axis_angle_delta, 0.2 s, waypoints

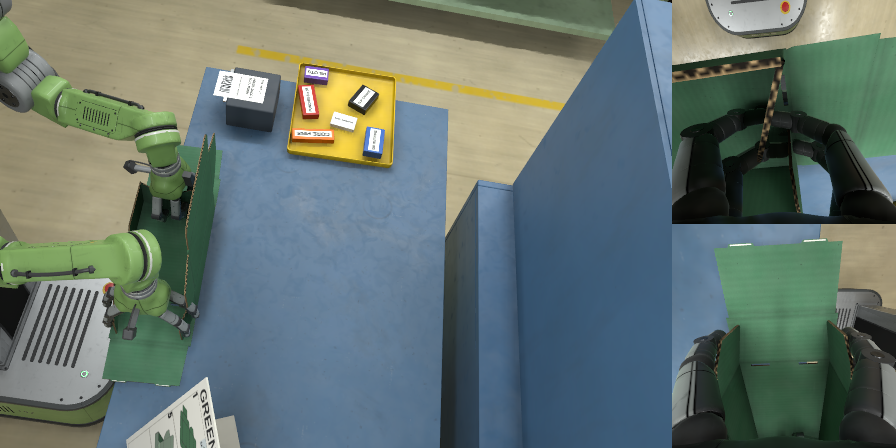R 397 -175 867, 0 0 -100, -100 -3 0, 126, tips 19 -72 146, 18 71 146, -18 82 140, -18 -83 140. L 387 99 828, 9 0 -100, 11 99 1, 0, tips 18 -9 130, 18 -23 134, -18 0 126, -18 16 132. Base. Camera 641 -627 2064, 6 52 -85, 99 11 13

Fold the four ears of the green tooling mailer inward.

right position: 0.1 0.0 0.0; gripper: 12.2; thumb: 0.0 0.2 0.1; index: 0.0 -0.4 0.2; middle: 0.0 -0.4 0.2; ring: 0.0 0.4 0.3
left position: 0.1 0.0 0.0; thumb: 0.1 -1.6 -1.7; index: 0.0 2.2 -0.8; middle: 0.0 0.8 -0.4; ring: 0.0 -1.0 -0.3
